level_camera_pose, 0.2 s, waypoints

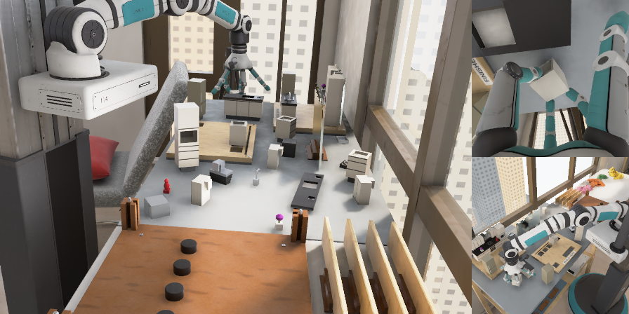R 23 448 1811, 0 100 0, -34 0 94, 58, tips 0 -36 147, 109 -35 133, 22 31 147, -22 31 147, -112 -37 130. Base. Camera 518, 1 37 93, 100 -4 0
R506612703500600500466500594058t500500500i500500500m500500500r500500500l500500500 B500500500

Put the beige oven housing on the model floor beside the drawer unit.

R506612703500600500466500594039t500504500i504499496m497497500r503497500l499500499
